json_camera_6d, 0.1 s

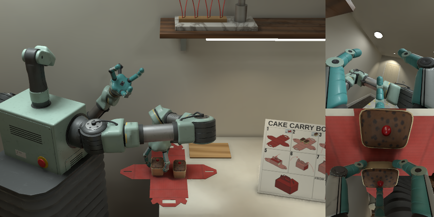R -12 240 1772, 0 88 48, -50 42 -76, 68, tips 0 -42 147, 36 20 147, -38 22 147. L -128 -128 1600, 42 -31 -85, -81 -56 -19, 94, tips 0 55 147, 48 -27 146, -48 -27 147. Base. Camera 1102, 0 -88 -48
{"right": {"position": [-0.012, 0.240, 1.772], "rotation": [0.865, 0.240, -0.441, -0.502, 0.417, -0.758], "gripper": 0.068, "thumb": [0.000, -0.042, 0.147], "index": [0.036, 0.020, 0.147], "middle": [-0.038, 0.022, 0.147]}, "left": {"position": [-0.128, -0.128, 1.600], "rotation": [0.418, -0.770, 0.482, -0.807, -0.559, -0.194], "gripper": 0.094, "thumb": [0.000, 0.055, 0.147], "index": [0.048, -0.027, 0.146], "middle": [-0.048, -0.027, 0.147]}, "base": [0.000, 0.000, 0.000]}

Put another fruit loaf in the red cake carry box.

{"right": {"position": [-0.012, 0.247, 1.775], "rotation": [0.861, 0.244, -0.447, -0.509, 0.414, -0.754], "gripper": 0.064, "thumb": [0.000, -0.040, 0.147], "index": [0.035, 0.020, 0.146], "middle": [-0.035, 0.020, 0.147]}, "left": {"position": [-0.128, -0.128, 1.599], "rotation": [0.417, -0.771, 0.482, -0.807, -0.558, -0.194], "gripper": 0.095, "thumb": [0.000, 0.056, 0.146], "index": [0.048, -0.027, 0.146], "middle": [-0.048, -0.027, 0.146]}, "base": [0.000, 0.000, 0.000]}
